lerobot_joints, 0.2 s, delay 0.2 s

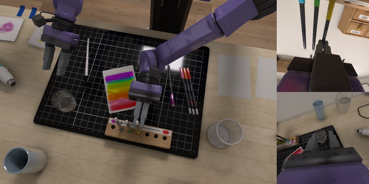R joints 161 40 13 127 -123 -46 -60, 579 -291 933, 84 -12 -53, -14 -99 0, 39. L joints 114 2 44 90 -138 -87 -22, 683 8 916, 100 3 1, -3 100 0, 8. Torso joints 602. Base. Camera 791 46 1499, -33 -10 -94, -24 97 -2
{"right_j1.pos": 161.1, "right_j2.pos": 40.3, "right_j3.pos": 13.1, "right_j4.pos": 126.6, "right_j5.pos": -122.6, "right_j6.pos": -46.3, "right_j7.pos": -60.2, "right_grip.pos": 42, "left_j1.pos": 114.4, "left_j2.pos": 1.7, "left_j3.pos": 44.1, "left_j4.pos": 90.1, "left_j5.pos": -137.6, "left_j6.pos": -87.0, "left_j7.pos": -22.1, "left_grip.pos": 9, "t1.pos": 601.7, "forward.pos": 0.0, "left.pos": 0.0, "turn_left.pos": 0.0}

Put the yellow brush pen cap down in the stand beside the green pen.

{"right_j1.pos": 161.3, "right_j2.pos": 40.1, "right_j3.pos": 13.1, "right_j4.pos": 126.5, "right_j5.pos": -122.3, "right_j6.pos": -46.1, "right_j7.pos": -60.5, "right_grip.pos": 42, "left_j1.pos": 112.8, "left_j2.pos": 1.6, "left_j3.pos": 44.1, "left_j4.pos": 89.3, "left_j5.pos": -138.5, "left_j6.pos": -87.6, "left_j7.pos": -21.6, "left_grip.pos": 0, "t1.pos": 600.3, "forward.pos": 0.0, "left.pos": 0.0, "turn_left.pos": 0.0}
